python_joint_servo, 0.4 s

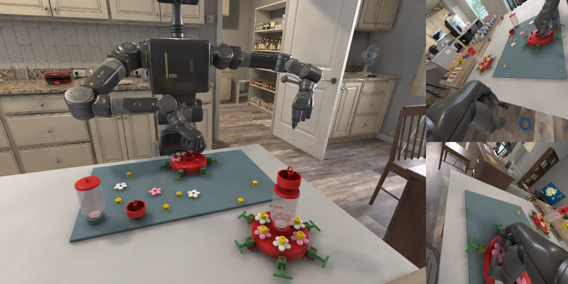R joints 58 36 -91 124 32 -60 45, 327 -5 47, 0 0 -100, 63 78 0, 14, tips 17 26 107, 17 66 108, 6 44 67, -10 41 60, -22 41 54. L joints 36 85 -41 100 108 -55 -40, 412 413 164, 0 -1 -100, -70 71 -1, 16, tips 15 -25 125, 15 -69 125, 6 -43 74, -10 -41 65, -22 -39 60. Torso joints 330. Base. Camera 1160 -195 462, -87 29 -39, 31 95 2
right.servo_j([1.018, 0.625, -1.581, 2.163, 0.555, -1.049, 0.779])
right.gripper.move(0.014)
right.move_thumb(0.017, 0.026, 0.107)
right.move_index(0.017, 0.066, 0.108)
right.move_middle(0.006, 0.044, 0.067)
right.move_ring(-0.010, 0.041, 0.060)
right.move_little(-0.022, 0.041, 0.054)
left.servo_j([0.632, 1.484, -0.711, 1.748, 1.891, -0.959, -0.703])
left.gripper.move(0.016)
left.move_thumb(0.015, -0.025, 0.125)
left.move_index(0.015, -0.069, 0.125)
left.move_middle(0.006, -0.043, 0.074)
left.move_ring(-0.010, -0.041, 0.065)
left.move_little(-0.022, -0.039, 0.060)
torso.move(0.330)
base.move(0.000, 0.000, 0.000)

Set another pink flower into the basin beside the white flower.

right.servo_j([0.995, 0.623, -1.589, 2.141, 0.529, -1.028, 0.775])
right.gripper.move(0.011)
right.move_thumb(0.017, 0.027, 0.106)
right.move_index(0.018, 0.062, 0.106)
right.move_ring(-0.010, 0.041, 0.059)
right.move_little(-0.021, 0.041, 0.054)
left.move_index(0.014, -0.069, 0.125)
left.move_middle(0.006, -0.044, 0.074)
left.move_ring(-0.010, -0.041, 0.066)
left.move_little(-0.021, -0.039, 0.059)
